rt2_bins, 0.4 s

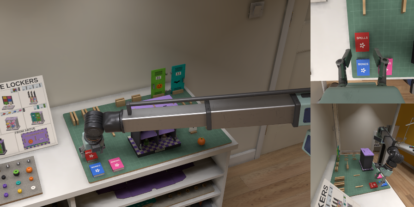R 544 900 59, 40 0 -91, 0 -100 0, 60. Base. Camera -616 1138 1095, 75 -33 -57, -39 -92 1

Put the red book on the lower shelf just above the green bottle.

0 128 128 101 128 128 128 95 128 128 128
